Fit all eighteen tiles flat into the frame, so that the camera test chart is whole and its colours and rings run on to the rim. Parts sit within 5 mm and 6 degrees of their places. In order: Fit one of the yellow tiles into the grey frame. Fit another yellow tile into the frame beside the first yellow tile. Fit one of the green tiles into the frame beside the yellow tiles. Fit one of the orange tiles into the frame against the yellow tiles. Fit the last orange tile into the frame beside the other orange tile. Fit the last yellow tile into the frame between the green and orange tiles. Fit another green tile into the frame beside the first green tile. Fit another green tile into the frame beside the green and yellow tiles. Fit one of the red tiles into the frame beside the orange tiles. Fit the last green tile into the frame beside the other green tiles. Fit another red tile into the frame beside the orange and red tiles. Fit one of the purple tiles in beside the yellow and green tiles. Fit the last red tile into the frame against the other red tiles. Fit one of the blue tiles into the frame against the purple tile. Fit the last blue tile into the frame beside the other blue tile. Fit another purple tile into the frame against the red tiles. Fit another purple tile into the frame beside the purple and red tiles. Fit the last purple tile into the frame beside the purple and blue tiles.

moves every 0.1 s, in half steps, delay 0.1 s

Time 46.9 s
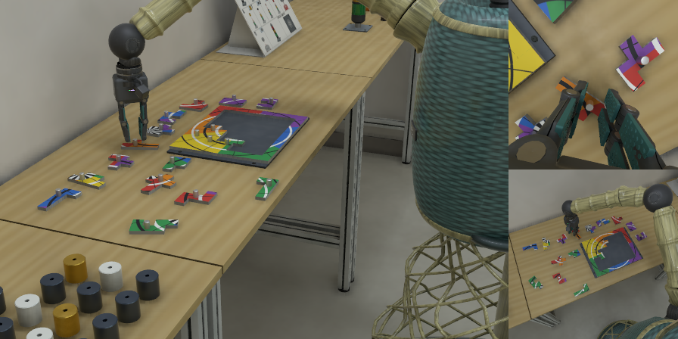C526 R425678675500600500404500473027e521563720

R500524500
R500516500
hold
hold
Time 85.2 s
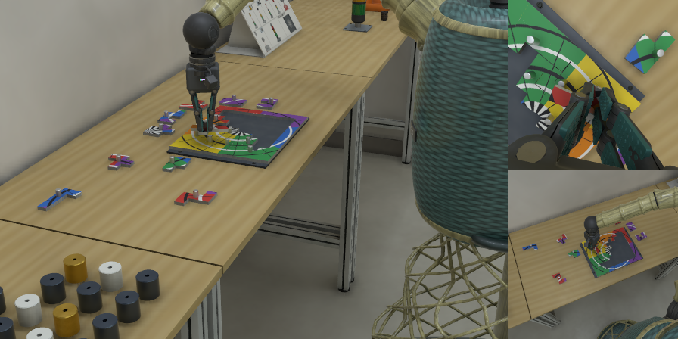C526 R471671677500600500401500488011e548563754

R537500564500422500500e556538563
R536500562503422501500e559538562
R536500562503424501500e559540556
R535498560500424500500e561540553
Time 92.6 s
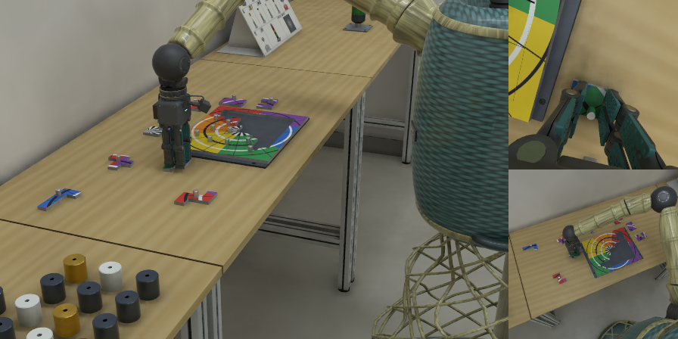C526 R454683650500600500471500404027e523574733

R500500500500502500480
hold
hold
hold
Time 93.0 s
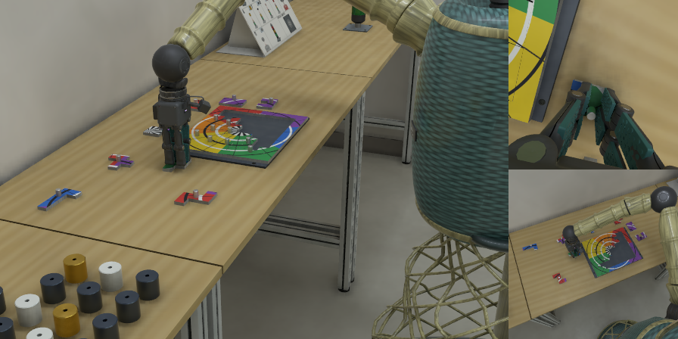C526 R454683650500600500471500404011e523574733

hold
hold
R500466500
R504434501
R518436504e527472518
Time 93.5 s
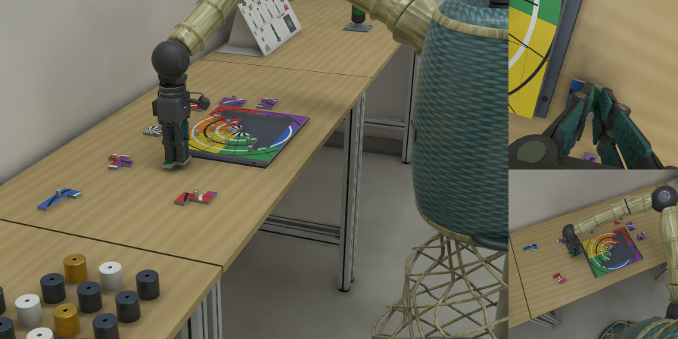C526 R453678650500600500471500404011e524572733

R536462513e531482528
R560486528500502500500e542484543
R584494536500504500500e555486555
R604496543500504500500e564488563
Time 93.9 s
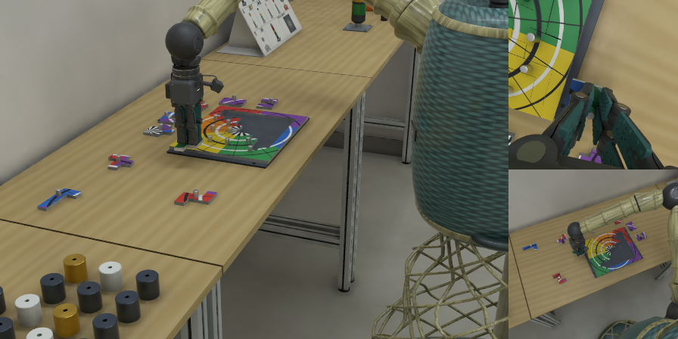C526 R464671655499600500470500405011e531567740

R609498545501504497500e569492565
R614500548501504497500e573498566
R611500546501504497500e576502567
R601500541501504497500e571506560
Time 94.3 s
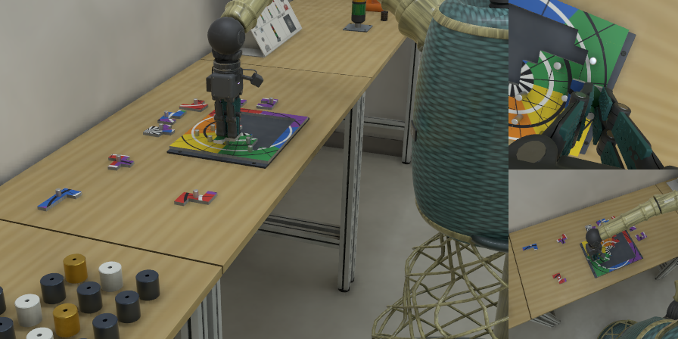C526 R487671665499600500467499406011e547565754

R584502535501504497500
R560510526
R539516516
R522528507
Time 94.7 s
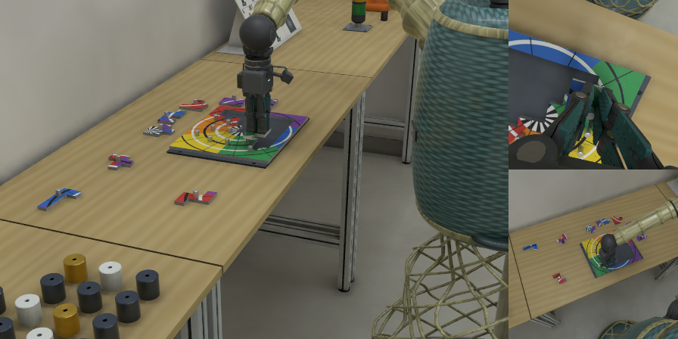C526 R504672671499600500465500406011e560567765

R510532503
R504526501
R502514499
R500506500
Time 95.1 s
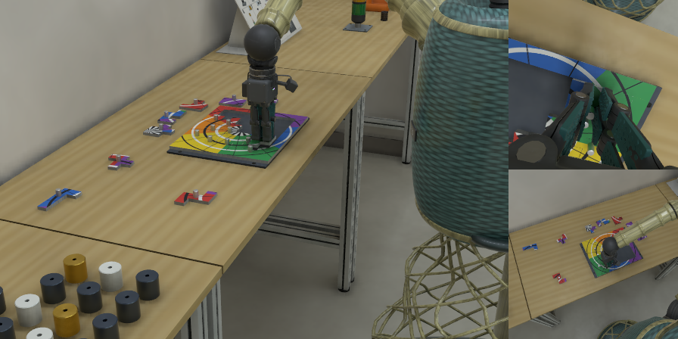C526 R506678672500600500465500406011e560569766

hold
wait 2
R499500498500502500500
R498502501
R496506501e497510503
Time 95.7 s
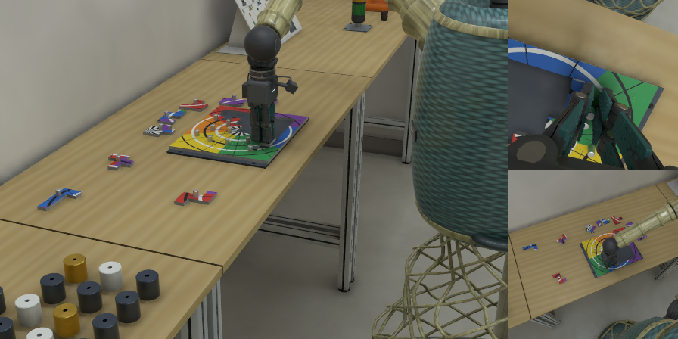C526 R506679672500600500464500407011e559569766

R498508501
R500510500
R499510498
R499508496500502500500
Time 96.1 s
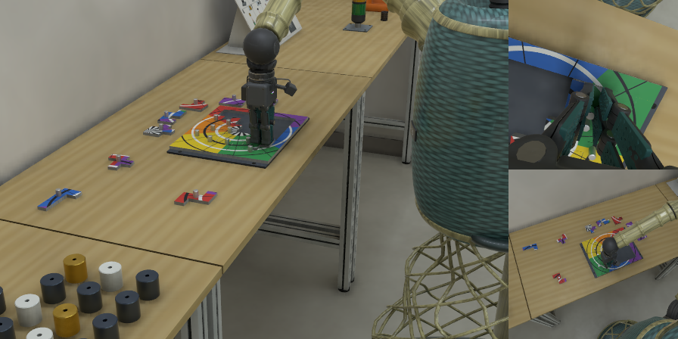C526 R505681673500600500464500407011e559570766

R499504498
hold
hold
hold
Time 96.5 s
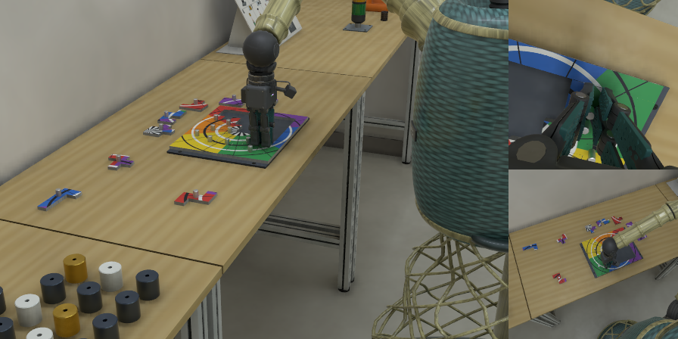C526 R505682672500600500463500407011e558571766

R500500500500500500510
R500500500500500500507
hold
hold
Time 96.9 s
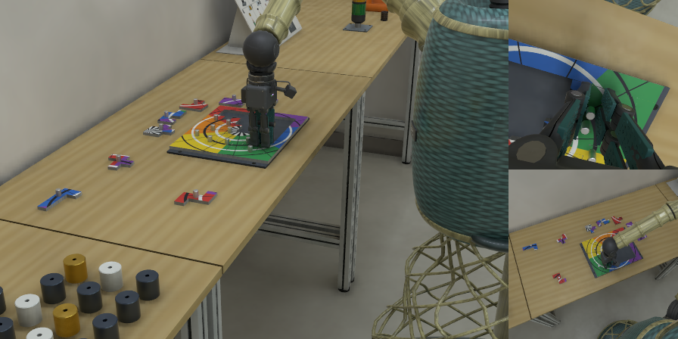C526 R505682673500600500463500407018e558571766

R501500497
hold
hold
R500472500
R499448503500500500509
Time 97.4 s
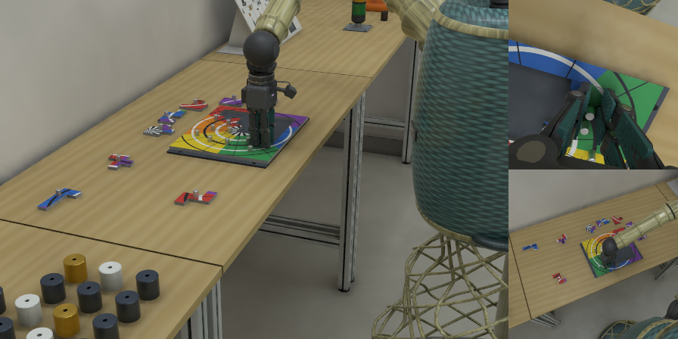C526 R505682672500600500463500407018e558571766

R492452513
R483472529e526508521
R466488556e532524531
R456498576e536530536
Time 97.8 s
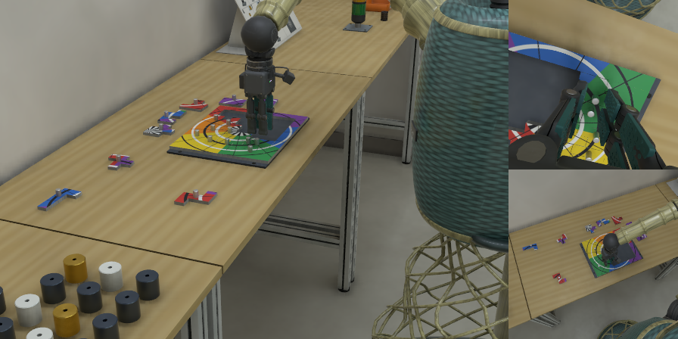C526 R503673676500600500463500407027e564569769

R450500589500502500500e538532536
R446500595e537530534
R443500600e531530528
R443500600503502501500e525528523
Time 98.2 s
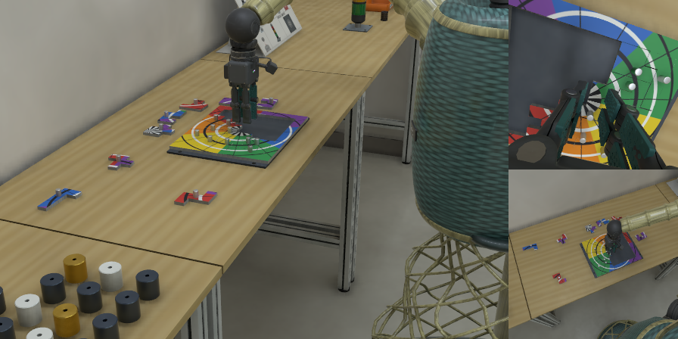C526 R493673695500600499462499407027e572576776

R443500600
R445500599503502501500
R443500600
R443500600501502502500e505518509
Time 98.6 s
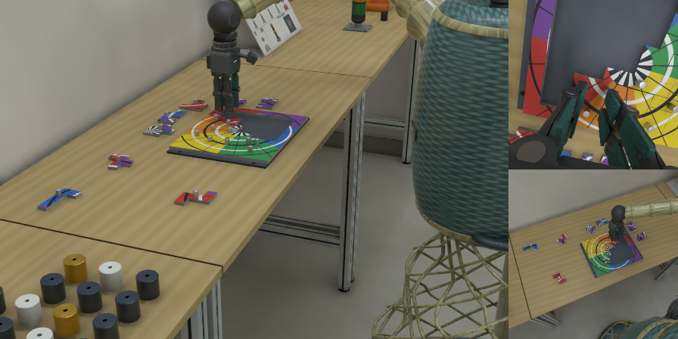C526 R481673717500600499461500408027e577582781

R443500600e500520506
R445500597503502501500e492512501
R450498587e489506498
R459500571503502501500e486504496
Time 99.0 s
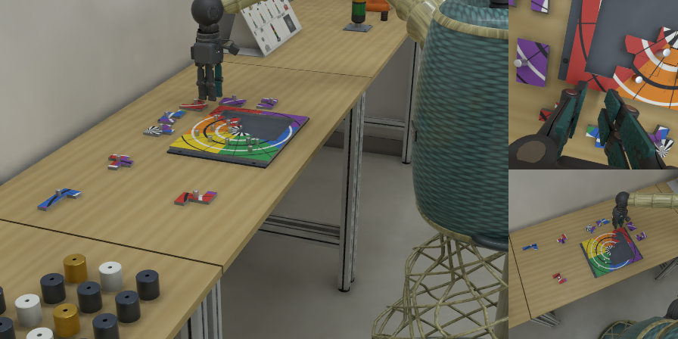C526 R469673739500600499460499409027e577585782

R470506553e489506498
R478512535e489508498
R489518517
R496518506
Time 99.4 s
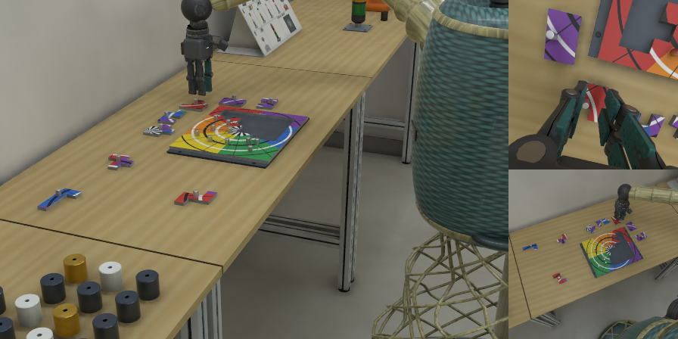C526 R462674751501600499459500409027e574587782

R498510501
hold
hold
R502500499
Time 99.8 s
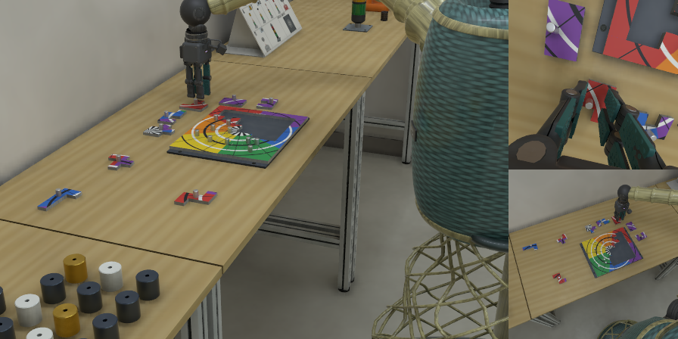C526 R461677752500600500459500409027e573587781

R502502499
R503512501
R503522503
R503526501
R502524499
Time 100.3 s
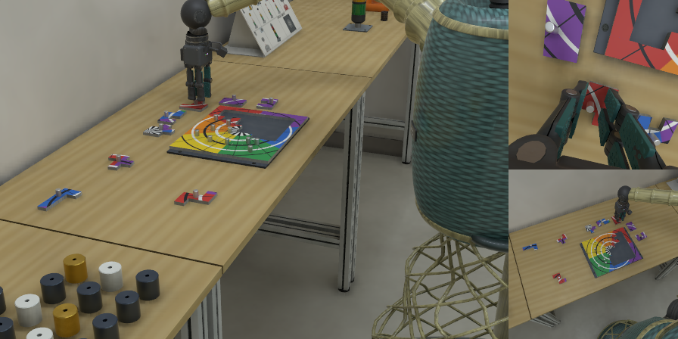C526 R462680753500600500459500409027e573588782

R499514498
R499504498
hold
R502500499500500500480
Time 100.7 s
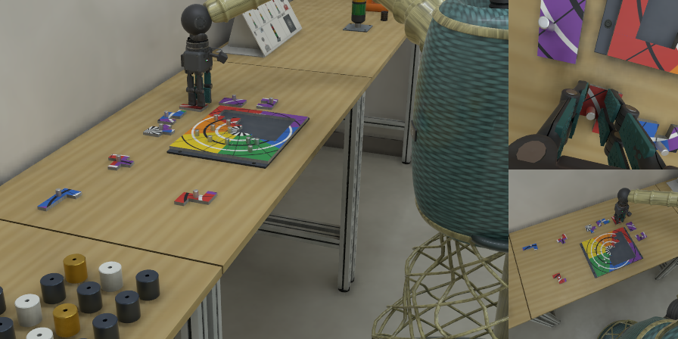C526 R462683753500600500459500409027e572589781

hold
hold
R499498498
hold
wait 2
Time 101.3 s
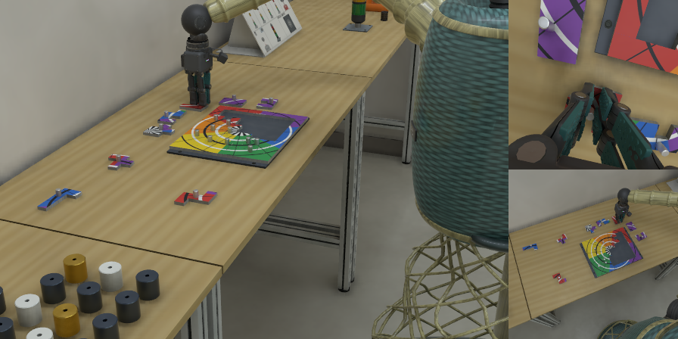C526 R462683753500600500459500409011e572589781

hold
hold
R501496497
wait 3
R499466498
R501434497500502500500
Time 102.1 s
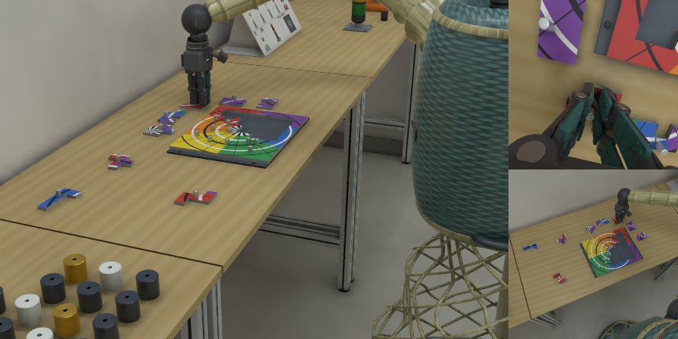C526 R462683753500600500459500409011e572589782

R504434494500512500500e513486502
R507460489500526500500
R508484487499544498500
R513496483499560498500
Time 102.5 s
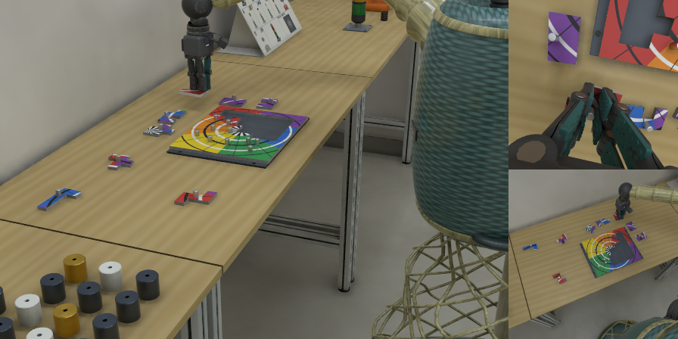C526 R463672752500600500450500413011e576586782

R516496478502572499500e506488498
R517496477502576499500e508490499
R517498477499578498500e508486497
R517500477497580499500e508486497
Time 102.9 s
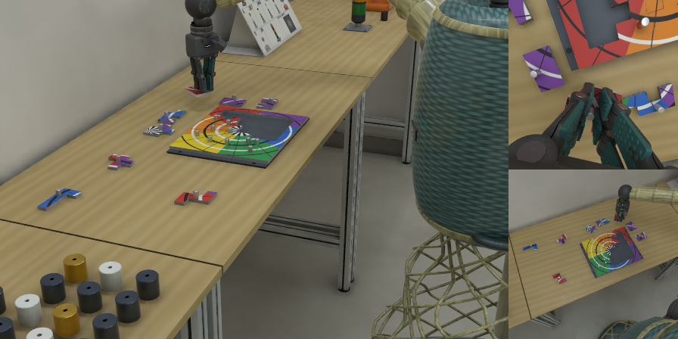C526 R466671748500600501414500449011e577583781

R517500477499580498500e506488498
R519498475499580498500
R517498477500580500500
R517498477500580500500e506480494
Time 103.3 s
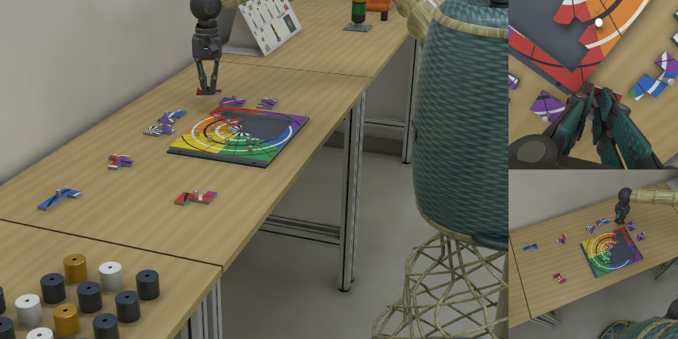C526 R469671743500600500400500507011e578580781

R519498476499580498500e504480492
R517498475499578498500e502482493
R517498477499580498500e501480491
R517498477499580498500e503478490
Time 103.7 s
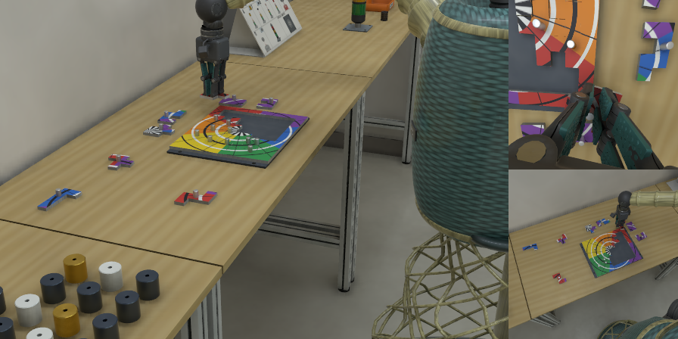C526 R473671738500600500422500562011e579575779

R517498477499580498500e502474489
R517498477501578497500e500474487
R519498476501580497500e502472487
R517498477500578500500e502472487
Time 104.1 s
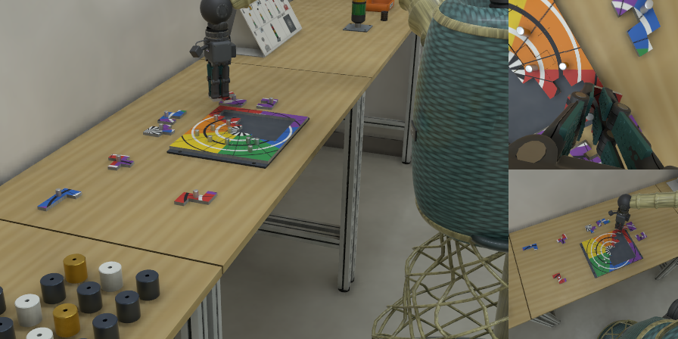C526 R476671734500600500464500593011e580570777

R514498478500570500500e502472487
R513502483500560500500e499476485
R511508488499544498500e497484491
R508516491499530498500e494494494
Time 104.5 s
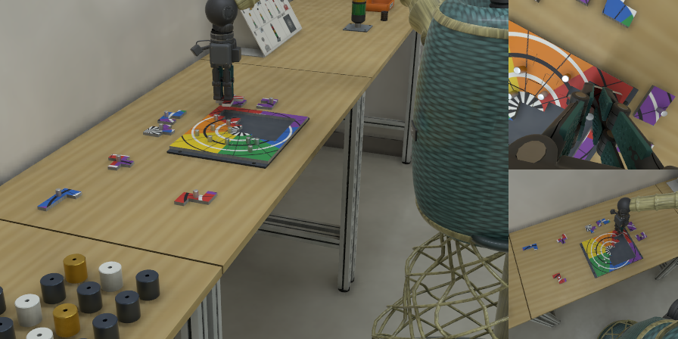C526 R480671729500600500523500597011e580564774

R502528495500516500500
R501532497500506500500
R501524497
R501514497
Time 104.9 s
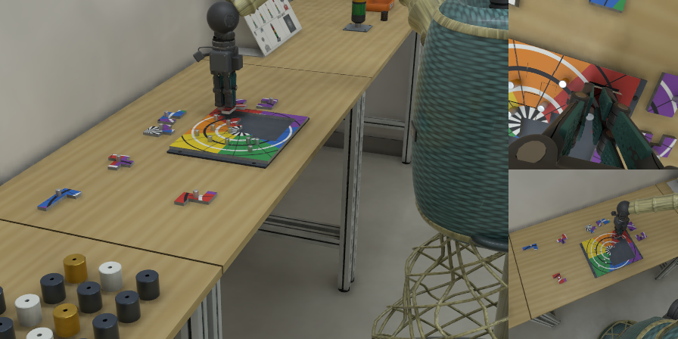C526 R481677728500600500537500593011e578564773

hold
R500500500
hold
hold
hold
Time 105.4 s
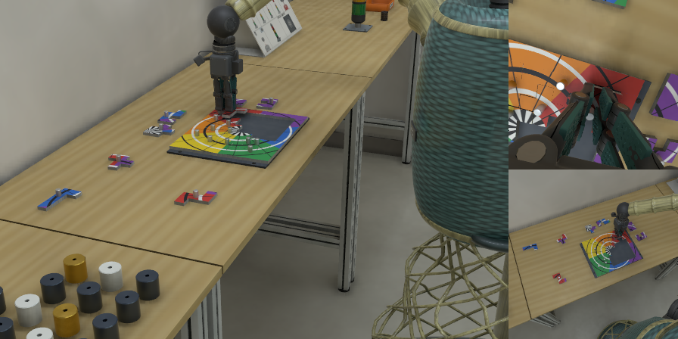C526 R481679728500600500537500593011e577564773

R499500498501502502500
R500502500
R502506499
R502510499
R500512500
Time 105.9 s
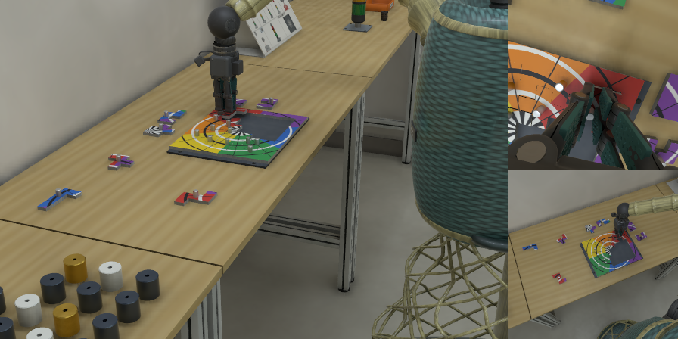C526 R481680728500600500538500592011e577564773

R500510500500498500500
R500506500500496500500
hold
hold
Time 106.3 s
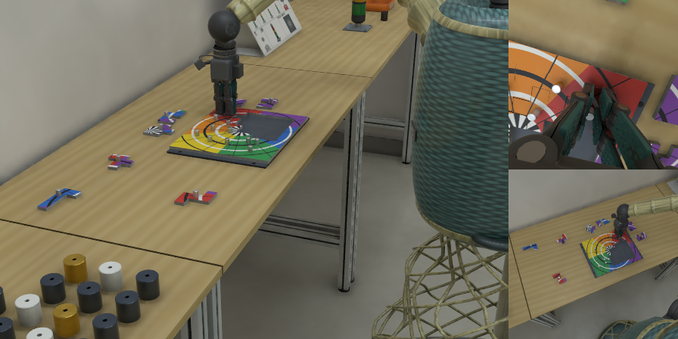C526 R481682728500600500537500593011e576565773

hold
hold
R499502498
Re499506504
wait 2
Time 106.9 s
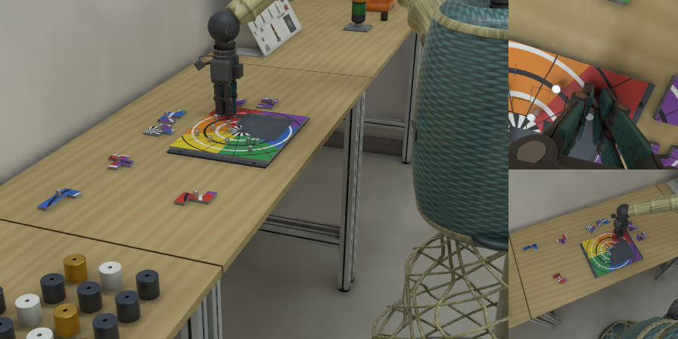C526 R481682728500600500536500593011e576566773

hold
R500502500500500500510
R500502500500500500507
hold
